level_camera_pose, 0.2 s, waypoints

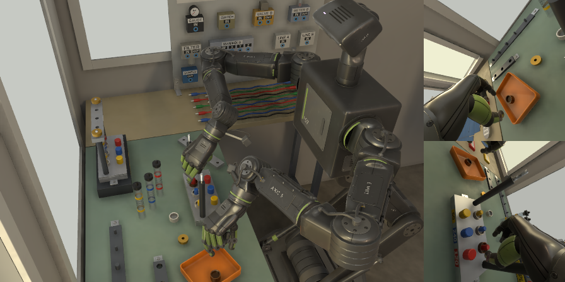R -58 887 930, -28 95 12, -52 -4 -85, 23, tips 15 20 124, 15 73 126, 6 43 74, -10 40 65, -21 39 60. L 22 862 633, 10 94 -33, 92 4 39, 24, tips 15 -20 124, 15 -74 125, 6 -43 74, -9 -40 66, -22 -39 59. Base. Camera 959, 0 63 78, 100 0 0
R486722482472595512448496415023t500500500i500500500m500500500r500500500l500500500 L506715408510594467592504539024t500500500i500500500m500500500r500500500l500500500 B500500500

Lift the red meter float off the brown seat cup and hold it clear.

R485725485469594514449496414023m500500499 Lt500501500r500501499
